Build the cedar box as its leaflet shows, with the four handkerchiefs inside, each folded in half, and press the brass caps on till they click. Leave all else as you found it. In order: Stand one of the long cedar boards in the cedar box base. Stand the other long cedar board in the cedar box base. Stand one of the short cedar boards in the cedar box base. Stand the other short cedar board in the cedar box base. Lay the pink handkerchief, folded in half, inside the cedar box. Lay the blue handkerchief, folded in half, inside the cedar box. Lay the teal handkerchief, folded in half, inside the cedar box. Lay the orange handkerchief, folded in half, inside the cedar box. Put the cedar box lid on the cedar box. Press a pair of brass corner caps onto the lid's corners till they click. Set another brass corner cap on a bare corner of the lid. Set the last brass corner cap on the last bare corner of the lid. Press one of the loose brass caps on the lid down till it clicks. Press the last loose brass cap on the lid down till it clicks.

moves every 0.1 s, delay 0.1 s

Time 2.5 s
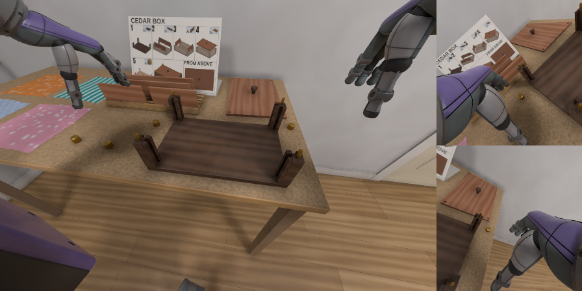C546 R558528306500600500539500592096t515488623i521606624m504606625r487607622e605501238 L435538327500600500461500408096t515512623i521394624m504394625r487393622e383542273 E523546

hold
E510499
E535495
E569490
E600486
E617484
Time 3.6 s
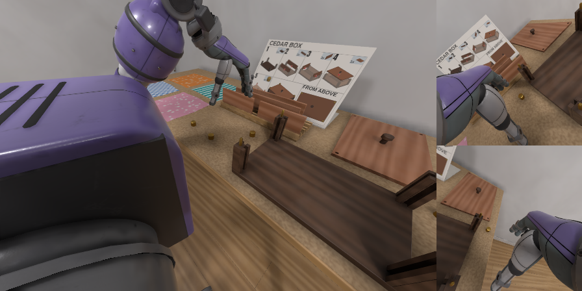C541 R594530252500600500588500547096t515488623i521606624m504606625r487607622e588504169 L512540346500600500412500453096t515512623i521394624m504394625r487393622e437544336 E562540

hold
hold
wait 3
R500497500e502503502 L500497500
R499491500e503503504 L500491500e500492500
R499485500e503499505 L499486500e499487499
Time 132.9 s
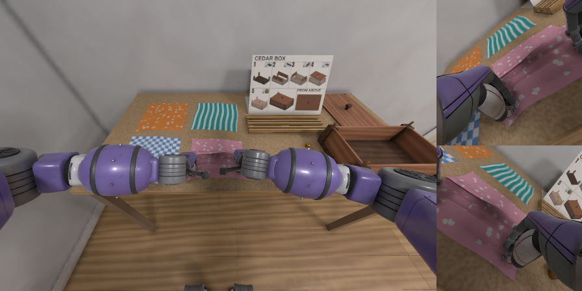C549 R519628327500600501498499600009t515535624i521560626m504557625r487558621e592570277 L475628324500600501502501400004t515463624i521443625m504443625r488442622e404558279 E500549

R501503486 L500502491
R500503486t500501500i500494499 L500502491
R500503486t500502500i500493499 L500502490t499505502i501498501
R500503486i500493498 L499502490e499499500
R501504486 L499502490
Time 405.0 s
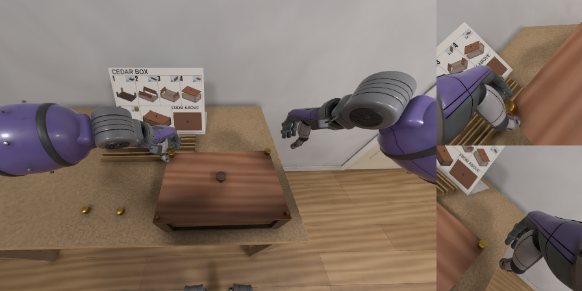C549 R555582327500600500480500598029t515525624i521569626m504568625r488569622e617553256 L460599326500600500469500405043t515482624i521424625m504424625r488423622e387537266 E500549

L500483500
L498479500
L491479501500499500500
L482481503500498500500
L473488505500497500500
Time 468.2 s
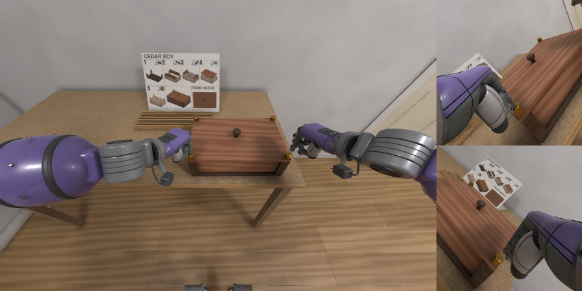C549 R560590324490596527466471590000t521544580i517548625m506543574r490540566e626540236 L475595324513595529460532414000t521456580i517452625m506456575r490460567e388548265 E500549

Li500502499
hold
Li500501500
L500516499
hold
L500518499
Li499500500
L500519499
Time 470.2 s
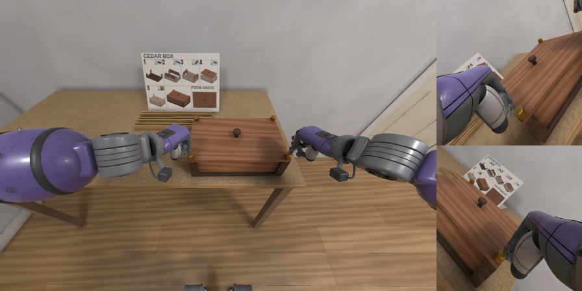C549 R561594324490596527466471590000t521544580i517548625m506543574r490540566e626541236 L475590323512596527461529413000t521456580i517453624m506456575r490460567e388545265 E500549

hold
hold
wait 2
R500502500
R500503500 L500500500
R500504499
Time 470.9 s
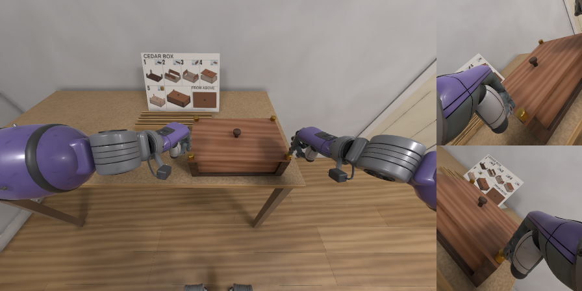C549 R561595324490596527466471590000t521544580i517548625m506543574r490540566e625541236 L475590323512596527460529413000t521456580i517452624m506456575r490460567e388544265 E500549

R500504499
R500505500
R500507500
R500509500
R501510500
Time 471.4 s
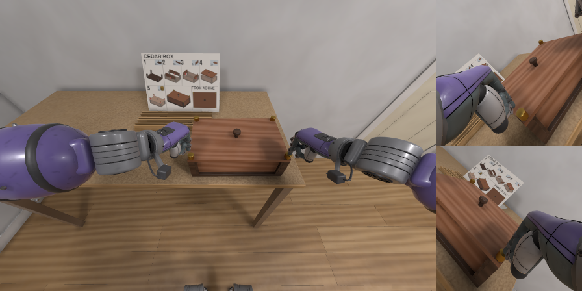C549 R560595324489595528466470589000t521544580i517548625m506543574r490540566e625542236 L475590323512596527460529413000t521456580i517452624m506456575r490460567e388544266 E500549

R501510500
R501511499
hold
hold
R501511500
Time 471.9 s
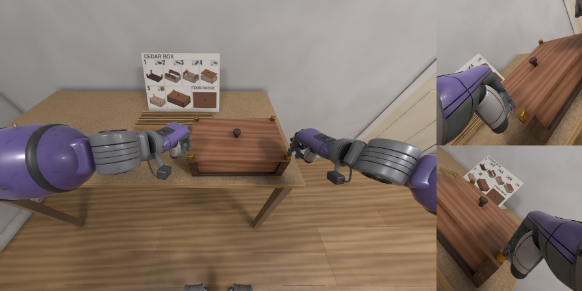C549 R560595325489595529466469589000t521544580i517548625m506543574r490540566e626542236 L475590323512596527460529413000t521456580i517452624m506456575r490460567e388544266 E500549

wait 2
R501512500
hold
R501513499
R501514499
hold
R502515500
hold
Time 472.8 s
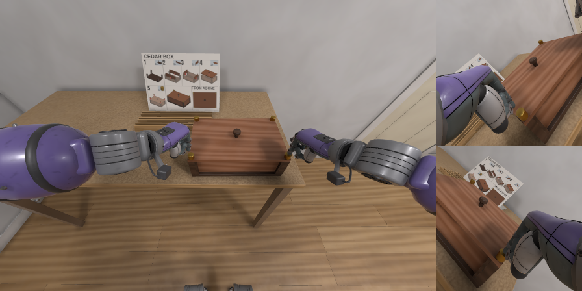C549 R560595325489595529466469589000t521544580i517548625m506543574r490540566e626542236 L475590323512596527460529413000t521456580i517452624m506456575r490460567e388544266 E500549

Ri500499500
hold
hold
R501516499
hold
R502517499
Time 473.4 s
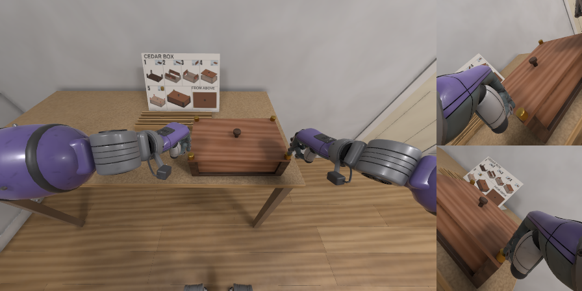C549 R560595325489595529466468589000t521544580i517548625m506543574r490540566e626542236 L475590323512596527460529413000t521456580i517452624m506456575r490460567e388544266 E500549

R502518499i500498499
hold
R502519499
Ri500499500
hold
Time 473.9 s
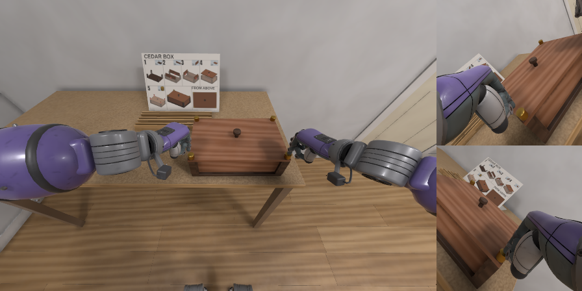C549 R560595325488595530466468588000t521544580i517549625m506543574r490540566e626542236 L475590323512596527460529413000t521456580i517452624m506456575r490460567e388544266 E500549

Ri500498499
R501519500i501496499
hold
Ri501497499
Ri501497499
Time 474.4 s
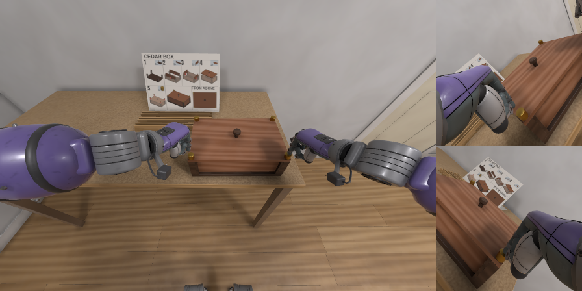C549 R561595325489595530466468588000t521544580i517548625m506543574r490540566e626542236 L475590323512596527460529413000t521456580i517452624m506456575r490460567e388544266 E500549

hold
R501520499i500497499
R501521499
R502522499
hold
Ri500498499
hold
Ri500499500
hold
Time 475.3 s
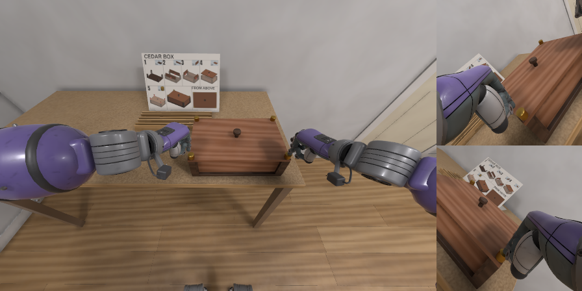C549 R561596325488595530466468588000t521544580i517547624m506543574r490540566e626542236 L475590323512596527460529413000t521456580i517452624m506456575r490460567e388544266 E500549

hold
R502522499
R502523499i500499500
hold
R503524500
hold
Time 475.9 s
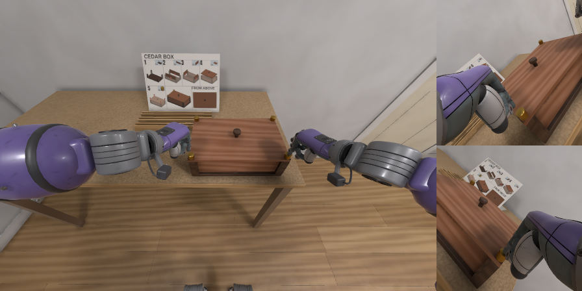C549 R561595325488594531466467588000t521544580i517548625m506543574r490540566e626542236 L475590323512596527460529413000t521456580i517452624m506456575r490460567e388544266 E500549

Ri500498499
hold
hold
R502522499i500499499
R502520499i500499500
R502516500i500501500
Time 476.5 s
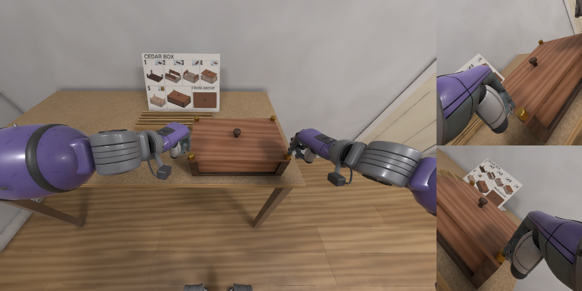C549 R561595325488595530466468588000t521544580i517549625m506543574r490540566e626541236 L475590323512596527460529413000t521456580i517452624m506456575r490460567e388544266 E500549

R502512500
R501507501i501497499
R501502500i500499500
R501498500
R500494500i500498499
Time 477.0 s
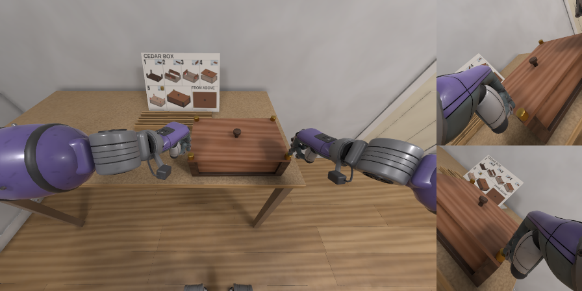C549 R561595324489596527466471590000t521544580i517548624m506543574r490540566e626541236 L475590323512596527460529413000t521456580i517452624m506456575r490460567e388544265 E500549

R499490500i500499499
R499489500i500501500
R500492500
R501494501
hold
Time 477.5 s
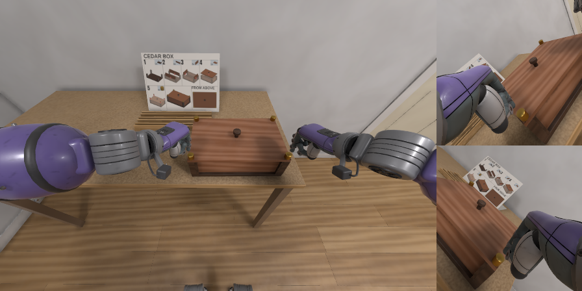C549 R560590324490596527466471590000t521544580i517547624m506543574r490540566e626539236 L475590323512596527460529413000t521456580i517452624m506456575r490460567e388544265 E500549

R500500500
hold
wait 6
R500501500 Lt500500501
Lt500500513i499487504m500500510r500501503
Lt497515535i500465504m499492529r500501520
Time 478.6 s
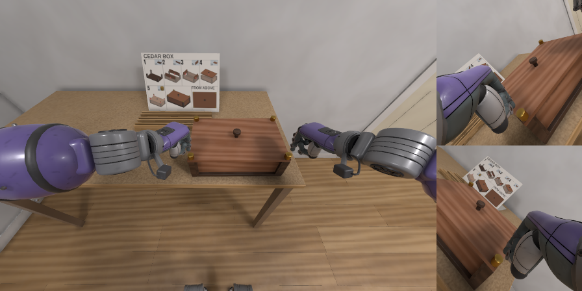C549 R560590324490596527466471590000t521544580i517547624m506543574r490540566e626539236 L475590323512596527460529413000t521456589i516443627m506457581r490461569e388544265 E500549

Lt495542541i501454501m498464546r498477548
Lt495553527i504459497m498442538r497442550
Lt498537509i502474496m499449519r498440530
Lt499518498i503487496m500474503
Lt499507498i502495498m500489499r500484498
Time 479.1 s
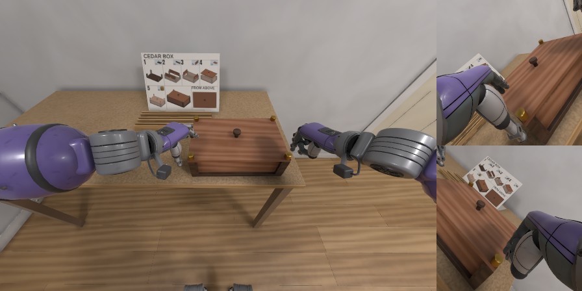C549 R560590324490596527466471590000t521544580i517547624m506543574r490540566e626539236 L475590323512596527460529413096t516509624i520396624m504398626r487401623e388544265 E500549

Lr500490499
hold
Rt500500501i500502501 Lt500501500
Rt500501511i499514504m500501508r500499503
Rt498488534i500528505m498510530r500499519
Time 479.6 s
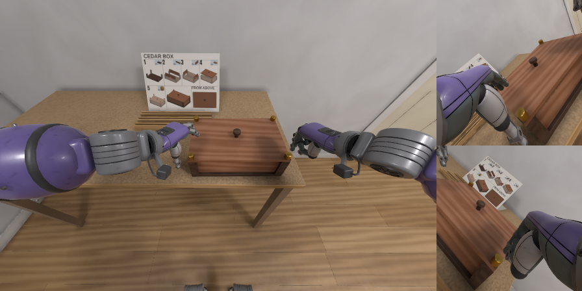C549 R560590324490596527466471590000t521544584i517552626m506543576r490540567e626539236 L475590323512596527460529413096t515513623i521394624m504393625r487393622e388544265 E500549

Rt495461542i502546501m498538547r498521547
Rt495449529i504542496m498559538r497556551
Rt497459509m500551518r498560533
Rt499478498i502514496m500523502r500544507
Rt500491498m500509500r500519498
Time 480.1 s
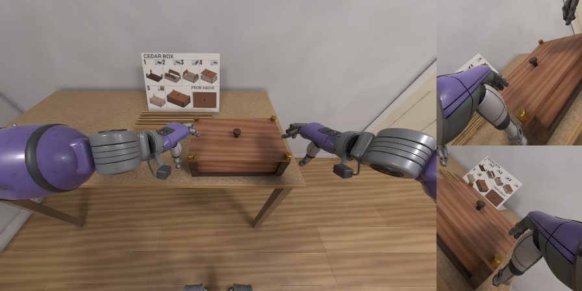C549 R560590324490596527466471590094t515492624i520600626m504602625r487598624e626539236 L475590323512596527460529413096t515513623i521394624m504393625r487393622e388544265 E500549

Ri501506498m500504500r500509498
Rr500504499
Rt500509501i500499500m500495500r500497500 Lt500495502i500509502m500504500r500504500
R500501500498500499500t500514501i500492500m500489500r500490500 L501501500498499501500t500489502i500515502m500510500r500510500
R499501501495501498500t500515501i500491500m500488500r500488500 L501501501495498502500t500488501i500515501m500512500r500511500
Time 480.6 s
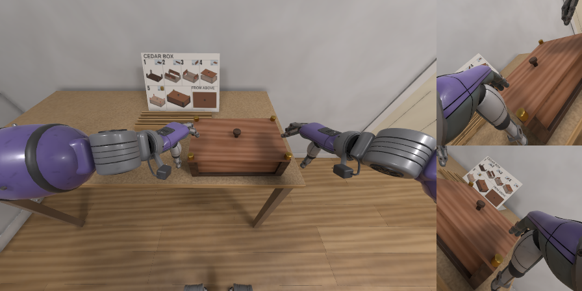C549 R561590324490596526466472590088t515497624i521598627m504600626r487602622e626540236 L475590323511596526461528412091t515507624i521403626m504398625r487398622e388544266 E500549

R499502502493501498500t500512500i500493499m500489500r500489500 L502501502493497502500t500488500i500511500m500512500r500511500
R498502502491501497500t499513500i500492499m500488500r500489500 L502502503492496503500t500491500i500510500m500512500r500511500
R498503502488501496500t499514500i500490500m500488500r500488500 L502504503489495504500t500489500i500511500m500512500r500511500
R497504503487502495500t500513500i500489500m500488500r500489500 L503504503488495505500t500488500i500511500m500512500r500511500
R497506502488501496500t500510500i500488500m500488500r500488500 L503505502488495505500t500490500i500512500m500512500r500512500
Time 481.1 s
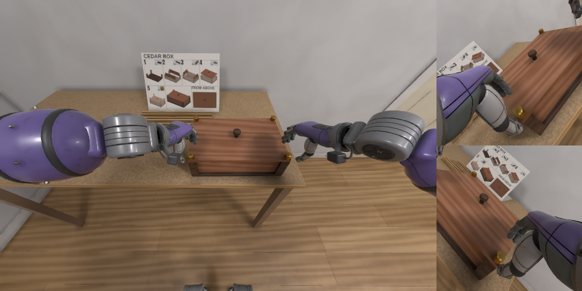C549 R560592325497600508467491594050t515517625i521582626m504581626r487583622e623547244 L476592324504599509466510406054t515489625i521422626m504418625r487416622e393543274 E500549

R498507502491501497500t500502500i500488500m500489500r500488500 L503506502490496504500t500491500i500506500m500512500r500512500
R499508501t500501500i500495500m500494500r500495500 L501508501494497502500t500491500i500505500m500505500r500505500
R499509500499500499500t500499500i500498500m500499500r500496500 L500508500t500497500i500502500m500504500r500506500
R500509500t501507499i500496499m500498499 L500509499t500496500m500502500
R500508500t500502500i500497500m500499500 L500509500t500497499i500502499
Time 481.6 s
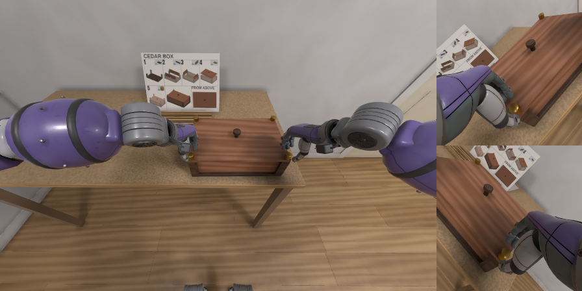C549 R559596325500600500468500595034t515522624i521572625m504571625r487572622e620551248 L477596324500600500471500404034t515479625i521430626m504429625r487429622e397543277 E500549

R500507500t500504499i500497499m500498499 L500509500t500498500i500499500r500501500e501501501
R500506500t500499500i501500500m500500501e501499500 L500507500t500499500i500499500
R500505500m500499500e500498501 L500504500
Rm500500501 L500503500
R500502500m500500499
